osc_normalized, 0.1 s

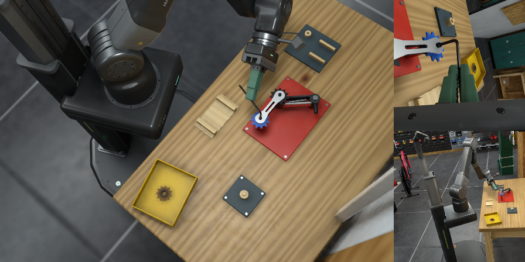R 410 -9 121, -3 -93 -38, -31 -35 88, 3. Camera 495 -456 1109, -18 31 -94, 96 28 -9

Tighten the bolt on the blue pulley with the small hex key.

[0.017, 0.013, 0.000, -0.005, 0.001, -0.105, 0.99]
